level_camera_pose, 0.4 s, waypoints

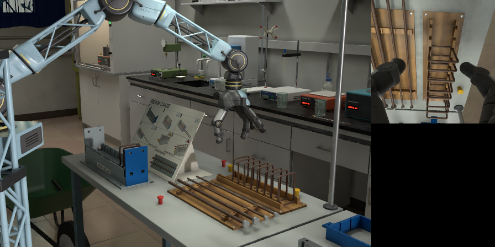R 169 430 1653, -1 100 0, 83 1 56, 89, tips 0 -58 176, 30 125 157, 0 55 178, -30 124 157. Base. Camera 621, 0 23 97, 100 0 0
R542608663499600500583501556089t500500500i500500500m500500500r500500500 B500500500

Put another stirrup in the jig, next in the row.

R551626662500600500583500556090i500501500
